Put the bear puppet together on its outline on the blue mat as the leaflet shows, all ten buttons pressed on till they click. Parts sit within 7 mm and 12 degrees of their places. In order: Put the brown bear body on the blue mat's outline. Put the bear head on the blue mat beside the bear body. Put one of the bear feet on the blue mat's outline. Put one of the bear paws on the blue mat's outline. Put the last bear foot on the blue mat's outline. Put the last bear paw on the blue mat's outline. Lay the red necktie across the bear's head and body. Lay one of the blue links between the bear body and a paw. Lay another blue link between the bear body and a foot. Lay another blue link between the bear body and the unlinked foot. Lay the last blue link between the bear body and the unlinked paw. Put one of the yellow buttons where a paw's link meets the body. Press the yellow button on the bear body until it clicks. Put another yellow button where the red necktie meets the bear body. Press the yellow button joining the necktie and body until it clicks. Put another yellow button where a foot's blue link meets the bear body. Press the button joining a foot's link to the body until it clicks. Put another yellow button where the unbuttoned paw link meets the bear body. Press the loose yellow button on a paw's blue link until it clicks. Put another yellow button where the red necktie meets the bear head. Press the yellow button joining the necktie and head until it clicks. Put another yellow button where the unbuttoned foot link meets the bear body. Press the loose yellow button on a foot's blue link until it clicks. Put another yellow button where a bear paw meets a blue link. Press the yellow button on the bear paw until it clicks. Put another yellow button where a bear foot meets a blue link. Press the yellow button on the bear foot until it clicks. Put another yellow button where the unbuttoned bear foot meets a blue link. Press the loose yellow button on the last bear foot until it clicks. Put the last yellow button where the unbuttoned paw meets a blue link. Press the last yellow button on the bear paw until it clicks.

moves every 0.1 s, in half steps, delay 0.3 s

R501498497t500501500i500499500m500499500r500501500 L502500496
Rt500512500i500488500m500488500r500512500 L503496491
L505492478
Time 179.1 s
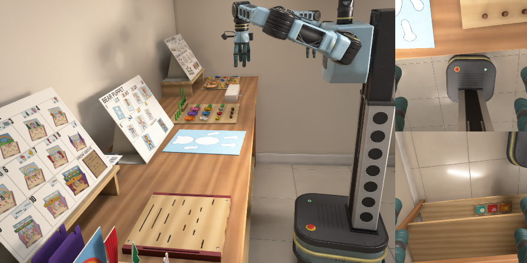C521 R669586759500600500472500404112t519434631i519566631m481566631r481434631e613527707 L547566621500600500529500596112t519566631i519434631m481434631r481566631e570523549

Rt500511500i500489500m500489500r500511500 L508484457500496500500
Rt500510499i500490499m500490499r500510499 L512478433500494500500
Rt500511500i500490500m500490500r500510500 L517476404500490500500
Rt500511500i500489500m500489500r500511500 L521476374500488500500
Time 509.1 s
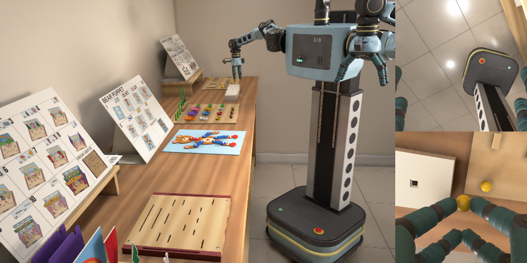C521 R559621792503600500502500600010t519489631i519516631m481506630r481494630e599543732 L625566505500600500423500564112t519566631i519434631m481434631r481566631e694544507

R461484418500496500500
R447484389500494500500
R436484363498490501500
R429486346498488501500e512450485
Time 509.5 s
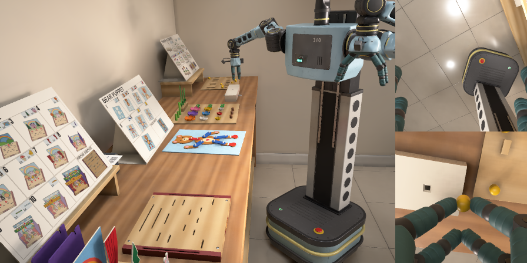C521 R556620786503600500502500600010t519489631i519516631m481506630r481494630e601541732 L625566505500600500423500564112t519566631i519434631m481434631r481566631e694544507

R428488337498486501500e501458487
R430490331498486501500e489464490
R431492330497486499500e477470494
R434492331497484499500e467478497
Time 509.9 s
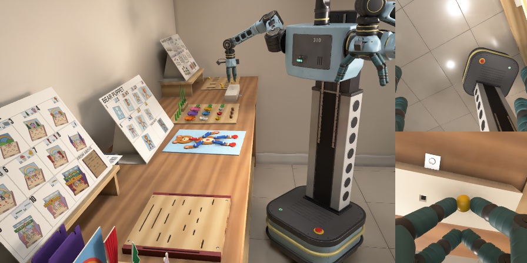C521 R546618765503600501497499600010t519489631i519516631m481506630r481494630e604532729 L625566505500600500423500564112t519566631i519434631m481434631r481566631e694544507

R434494331497484499500e455488500
R438494330497484499500
R440496329498486501500
R442496328498486501500
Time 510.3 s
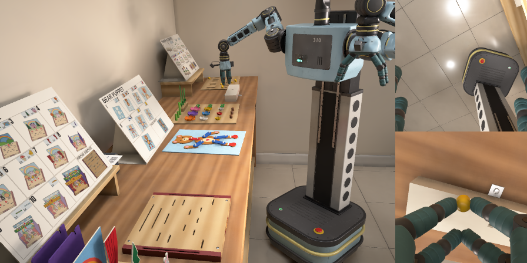C521 R535616738503600501488499599010t519489631i519516631m481506630r481494630e601526728 L625566505500600500423500564112t519566631i519434631m481434631r481566631e694544507

R444498327497486502500
R446498328497484502500e402534499
R448498327497484499500e394550497
R451498327498486501500
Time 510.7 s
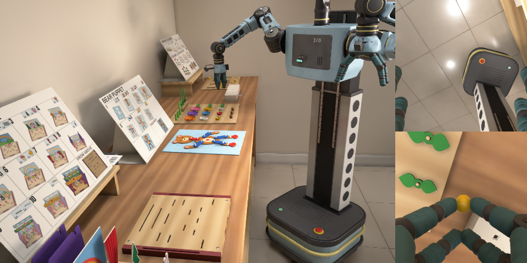C521 R525616711503600502480499598010t519489631i519516631m481506630r481494630e591525728 L625566505500600500423500564112t519566631i519434631m481434631r481566631e694544507

R452500326498486501500
R456500324498486501500
R459500325498486501500
R461500325498486501500
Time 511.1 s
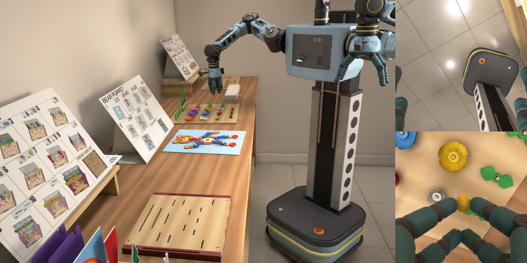C521 R517615683504600502472499596010t519489631i519516631m481506630r481494630e573532727 L625566505500600500423500564112t519566631i519434631m481434631r481566631e694544507

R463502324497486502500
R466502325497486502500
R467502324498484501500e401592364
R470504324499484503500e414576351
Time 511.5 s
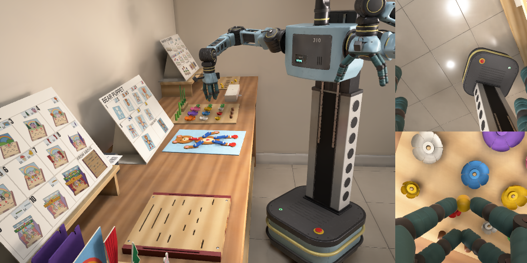C521 R510616655504600502465499594010t519489631i519516631m481506630r481494630e552547719 L625566504500600500423500564112t519566631i519434631m481434631r481566631e694544507

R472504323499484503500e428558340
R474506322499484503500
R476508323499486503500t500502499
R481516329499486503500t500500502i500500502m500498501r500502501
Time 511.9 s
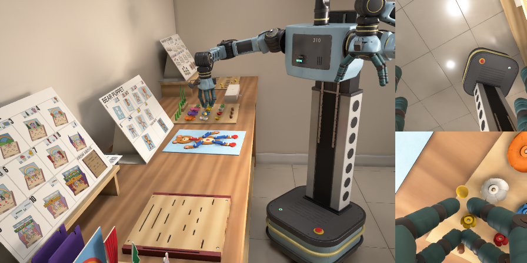C521 R504617627504600502457500590000t519494629i519510629m481506630r481494630e535563699 L625566504500600500423500564112t519566631i519434631m481434631r481566631e694544508

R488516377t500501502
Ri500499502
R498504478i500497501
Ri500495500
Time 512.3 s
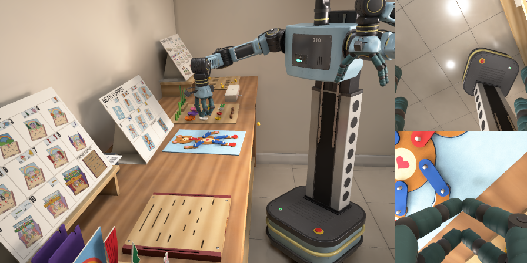C521 R501618598504600502450500587000t519494630i519509630m481507631r481494631e528569671 L625566504500600500423500564112t519566631i519434631m481434631r481566631e694544508

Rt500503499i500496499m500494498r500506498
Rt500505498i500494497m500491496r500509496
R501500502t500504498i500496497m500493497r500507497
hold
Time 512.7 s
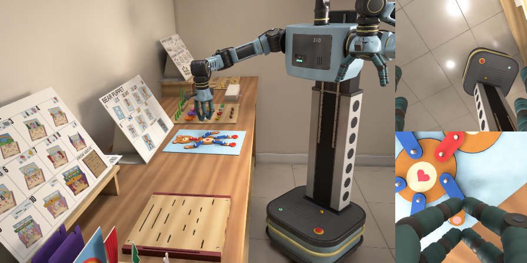C521 R500619593503600502449500586000t519494632i519508632m481507632r481493632e528570662 L625566504500600500423500564112t519566631i519434631m481434631r481566631e694544508

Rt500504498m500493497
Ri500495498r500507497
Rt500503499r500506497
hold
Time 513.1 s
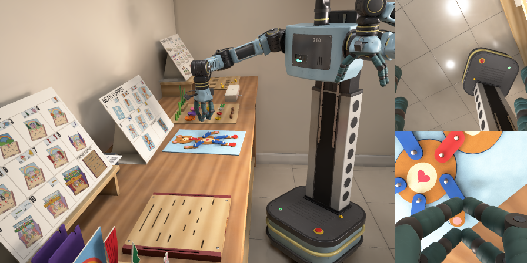C521 R500619593503600502449500586000t519496631i519508631m481506632r481494632e528570663 L625566504500600500423500564112t519566631i519434631m481434631r481566631e694544508

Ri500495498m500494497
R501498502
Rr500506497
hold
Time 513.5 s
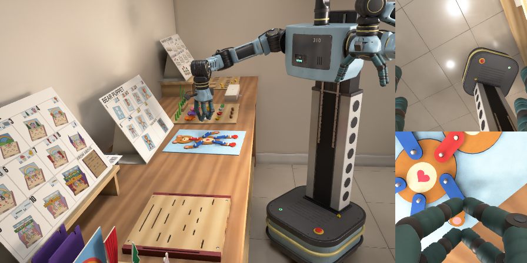C521 R500619593503600502449500586000t519496631i519508631m481506632r481494632e528570663 L625566504500600500423500564112t519566631i519434631m481434631r481566631e694544508

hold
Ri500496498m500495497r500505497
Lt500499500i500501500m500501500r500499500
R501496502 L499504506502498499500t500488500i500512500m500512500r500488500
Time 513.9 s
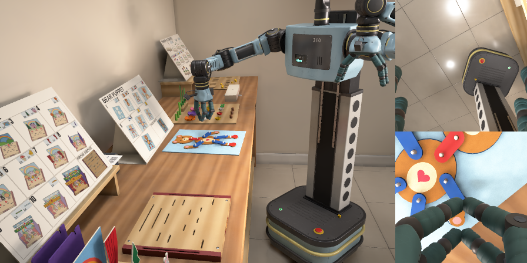C521 R500619593503600502449500586000t519496631i519508631m481506631r481494631e528570663 L625566504500600500423500564112t519566631i519434631m481434631r481566631e694544508

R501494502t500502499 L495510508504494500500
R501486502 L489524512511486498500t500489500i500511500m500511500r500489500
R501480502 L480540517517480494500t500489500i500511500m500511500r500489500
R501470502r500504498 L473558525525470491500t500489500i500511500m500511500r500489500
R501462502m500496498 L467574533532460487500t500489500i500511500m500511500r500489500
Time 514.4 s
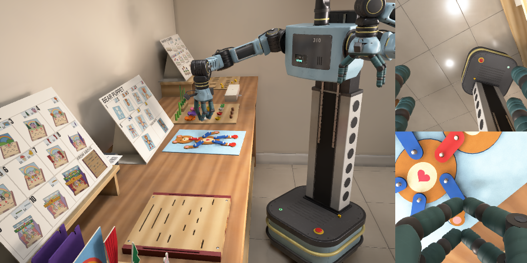C521 R500619593503600502449500586000t519496631i519509631m481506631r481494631e528569663 L625567505500600501422499563095t519555631i519444631m481444631r481556631e694544507

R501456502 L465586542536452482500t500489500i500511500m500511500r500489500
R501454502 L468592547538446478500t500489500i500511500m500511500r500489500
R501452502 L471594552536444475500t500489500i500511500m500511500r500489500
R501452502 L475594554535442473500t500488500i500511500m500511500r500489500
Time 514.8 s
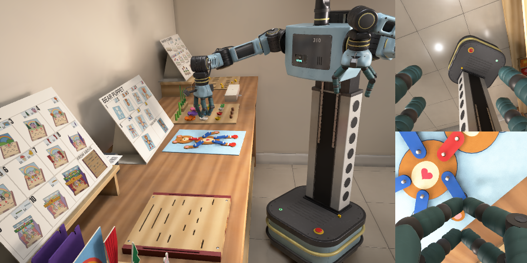C521 R500614593503600502449500586000t519496631i519508631m481506631r481494631e527568663 L620576509504599516412496548071t519543631i519455631m481455631r481545631e692545506

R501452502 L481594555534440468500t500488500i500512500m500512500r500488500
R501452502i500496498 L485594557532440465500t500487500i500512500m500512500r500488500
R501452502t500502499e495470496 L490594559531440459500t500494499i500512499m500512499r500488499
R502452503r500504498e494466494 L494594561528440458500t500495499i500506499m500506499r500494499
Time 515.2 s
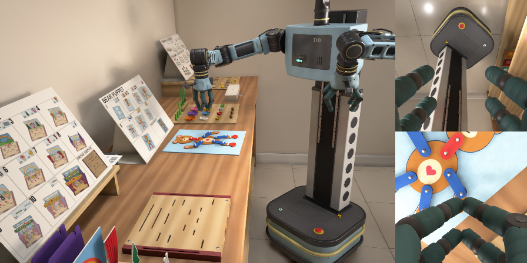C521 R500607593503600502449500586000t519496631i519508631m481506631r481494631e526565662 L615592517510592538402503519045t519529632i519468632m481468632r481533632e687547504

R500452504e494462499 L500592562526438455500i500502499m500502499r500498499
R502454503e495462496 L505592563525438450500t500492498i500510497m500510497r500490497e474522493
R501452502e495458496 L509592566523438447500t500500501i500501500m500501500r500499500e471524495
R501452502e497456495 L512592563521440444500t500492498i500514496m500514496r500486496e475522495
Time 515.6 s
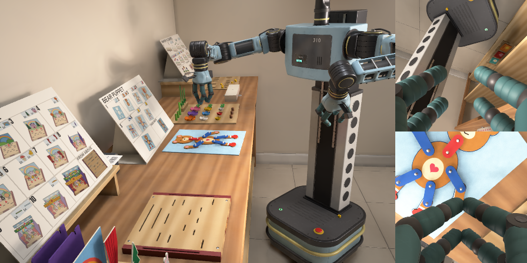C521 R500599593503600502449500586000t519496631i519508631m481506631r481494631e526561662 L613607527514581557404525488025t519520631i519479631m481479631r481521631e682550502

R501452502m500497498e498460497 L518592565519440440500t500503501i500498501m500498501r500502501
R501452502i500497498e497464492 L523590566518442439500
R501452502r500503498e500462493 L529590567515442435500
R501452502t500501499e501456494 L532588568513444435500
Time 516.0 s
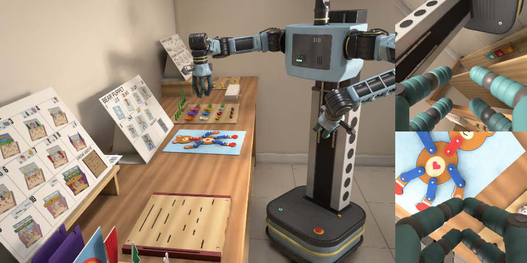C521 R500592593503600502449500586000t519496631i519508630m481506631r481494631e525555662 L614621537514568572424554464012t519514630i519486629m481486629r481514629e678554501

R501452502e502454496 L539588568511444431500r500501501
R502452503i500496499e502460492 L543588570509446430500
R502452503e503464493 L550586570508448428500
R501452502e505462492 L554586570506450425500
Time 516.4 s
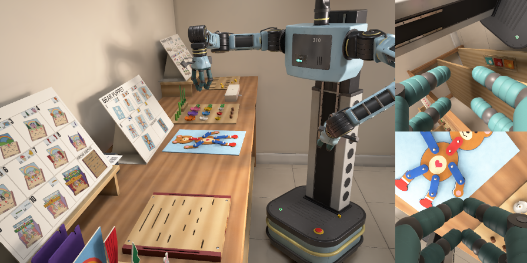C521 R500584592503600502449500586000t519496631i519509630m481507630r481493630e525548661 L619636548512555582462579452020t519518631i519482631m481482631r481518631e674559501

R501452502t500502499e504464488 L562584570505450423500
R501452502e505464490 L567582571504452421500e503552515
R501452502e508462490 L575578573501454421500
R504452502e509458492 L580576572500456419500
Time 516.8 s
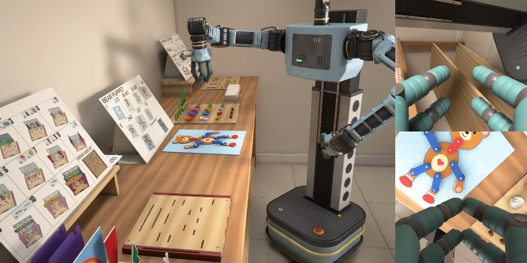C521 R500576593503600502449500586000t519495630i519508630m481507630r481493630e525542661 L626650560509546588512587453021t519518631i519481631m481481631r481519631e671565502

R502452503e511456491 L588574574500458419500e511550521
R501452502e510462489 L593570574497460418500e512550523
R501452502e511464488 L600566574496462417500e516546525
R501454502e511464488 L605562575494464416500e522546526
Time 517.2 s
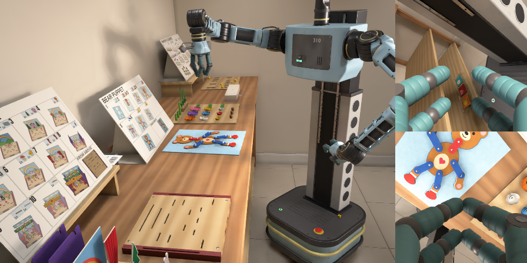C521 R500569593503600502449500586000t519495630i519508630m481507630r481493630e526536660 L638663571505541591559572464021t519518631i519481631m481481631r481519631e671574504

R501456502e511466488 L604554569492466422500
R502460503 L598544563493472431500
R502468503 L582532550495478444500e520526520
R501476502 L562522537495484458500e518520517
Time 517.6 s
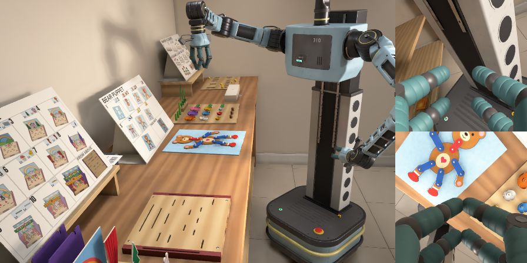C521 R500561593503600502449500586000t519495630i519508630m481507630r481493630e528529659 L653673584504540592591536480021t519518631i519481631m481481631r481519631e674582508

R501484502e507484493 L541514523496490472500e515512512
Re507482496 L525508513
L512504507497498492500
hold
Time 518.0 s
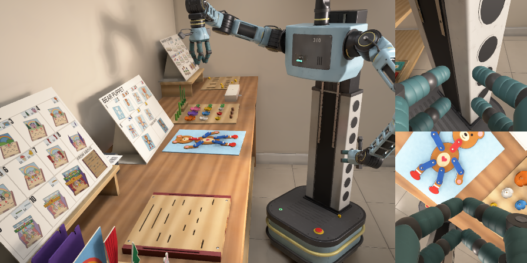C521 R500556593503600502449500586000t519495630i519508630m481507630r481493630e529526658 L666679591506540591600505492021t519518631i519481631m481481631r481519631e677587512

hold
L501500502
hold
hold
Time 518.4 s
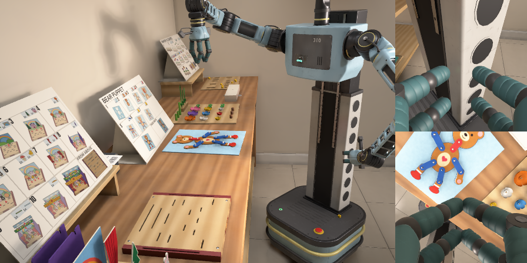C521 R500556593503600502449500586000t519495630i519508630m481507630r481493630e530524658 L668680593506541591600500493021t519518631i519481631m481481631r481519631e678588513

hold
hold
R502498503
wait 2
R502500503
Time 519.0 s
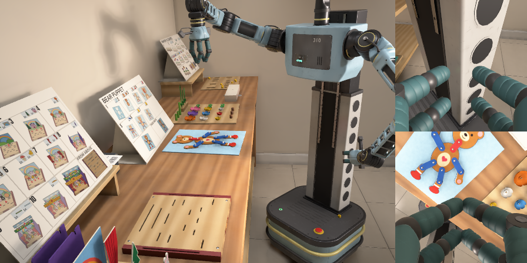C521 R500556593503600502449500586000t519495630i519508630m481507630r481493630e530524658 L668680593506541591600500493021t519518631i519481631m481481631r481519631e678588513

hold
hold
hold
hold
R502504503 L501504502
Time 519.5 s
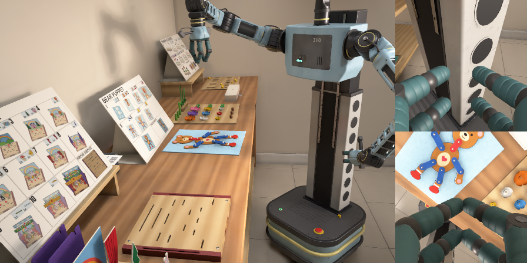C521 R500556593503600502449500586000t519495630i519508630m481507630r481493630e530524658 L668680593506541591600500493021t519518631i519481631m481481631r481519631e678588513

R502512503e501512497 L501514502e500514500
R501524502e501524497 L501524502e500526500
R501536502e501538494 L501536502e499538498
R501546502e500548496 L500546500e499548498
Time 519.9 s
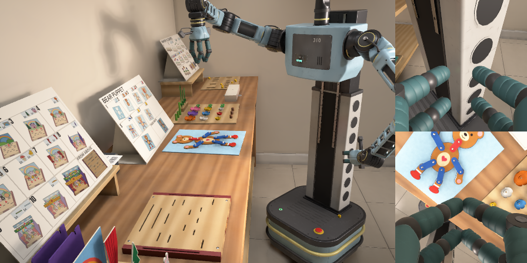C521 R500556593503600502449500586000t519495630i519508630m481507630r481493630e530524658 L668680593506541591600500493021t519518631i519481631m481481631r481519631e678588513

R501556502e499556498 L500558500e498558501
R501566502e497562499 L500568500e496566505
R501566502e497562499 L501568502e496566505
R502562503e499560498 L501562502e498562504
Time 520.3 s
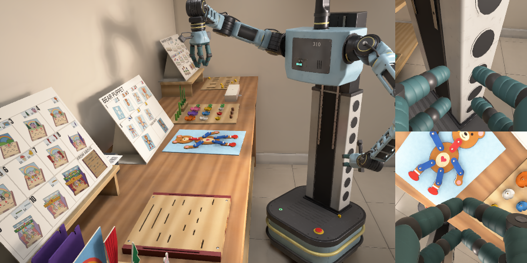C521 R500561593503600502449500586000t519495630i519508630m481507630r481493630e530529658 L668685593506541591600500493021t519518631i519481631m481481631r481519631e678593513

R502558503e499558498 L501558502e500558500
R502556503e501558497 L501556502e500556500
R501556502e501558497 L500558500e500558500
R501556502e501558497 L500558500e500558500
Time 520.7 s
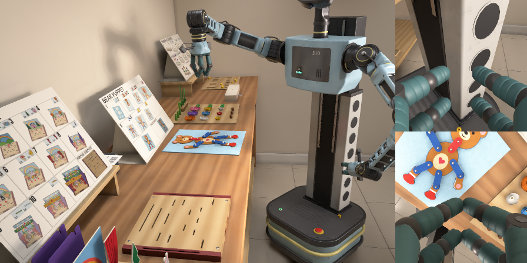C521 R500572593503600502449500586000t519495630i519508630m481507630r481493630e530538658 L668696593506541591600500493021t519518631i519481631m481481631r481519631e677603514

R501558502e501558497 L500560500e498560501
R501556502e501558497 L501556502e500558500
R501558502e501558497 L501558502e500558500
R501558502e501560497 L501558502e500558500
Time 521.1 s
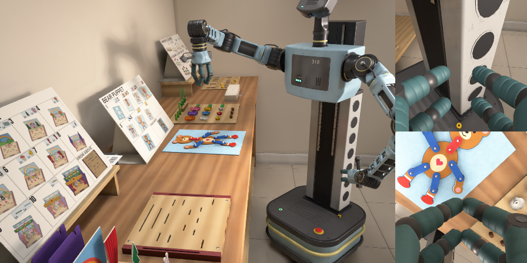C521 R500581593503600502449500586000t519495630i519508630m481507630r481493630e530548658 L668705593506541591600500493021t519518631i519481631m481481631r481519631e677613514

R501560502e501560497 L500560500e498560501
R501556502e500558496 L500556500e500558500
R501556502e501558497 L500556500e500556500
R501554502e501558497 L501556502e500556500
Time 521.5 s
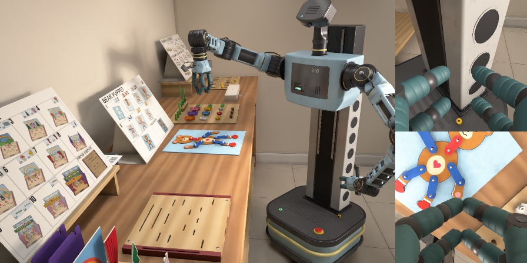C521 R500590593503600502449500586000t519495630i519508630m481507630r481493630e530557658 L668714593506541591600500493021t519518631i519481631m481481631r481519631e677622514

R502554503e501558497 L503556501e500556500
R502556503e501558497 L503558501e500558500
R501558502e501560497 L500558500e500558500
R501560502e501560497 L500560500e498560501
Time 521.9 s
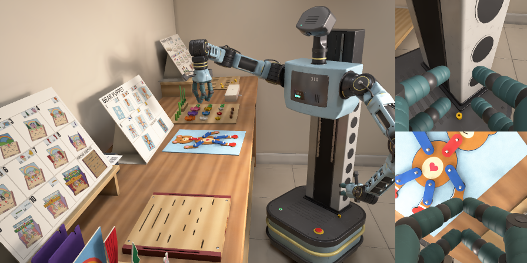C521 R500600593503600502449500586000t519495630i519508630m481507630r481493630e530566658 L668724593506541591600500493021t519518631i519481631m481481631r481519631e677632514

R501558502e501560497 L500558500e498558501
R503556501e501558497 L501556502e498558501
R503554501e501556497 L501554502e500556500
R501548502e501554494 L501548502e501552497
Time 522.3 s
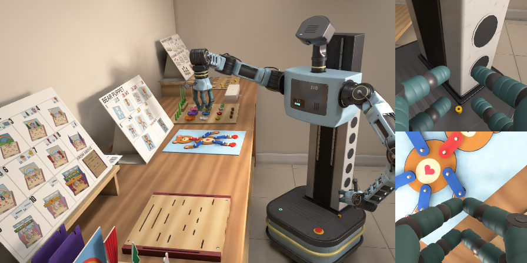C521 R500609593503600502449500586000t519495630i519508630m481507630r481493630e530576658 L668733593506541591600500493021t519518631i519481631m481481631r481519631e677641514

R501540502e503548493 L500540500e504544495
R501528502e503536493 L500530500e502532496
hold
hold
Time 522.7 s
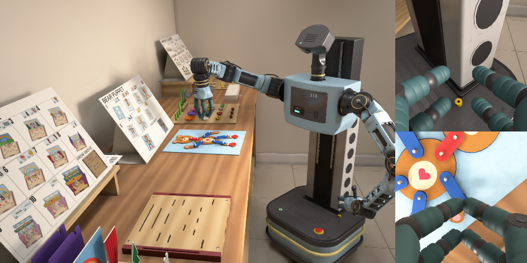C521 R500618593503600502449500586000t519495630i519508630m481507630r481493630e530585658 L668742593506541591600500493021t519518631i519481631m481481631r481519631e677650514

hold
hold
L500508504
L500514512
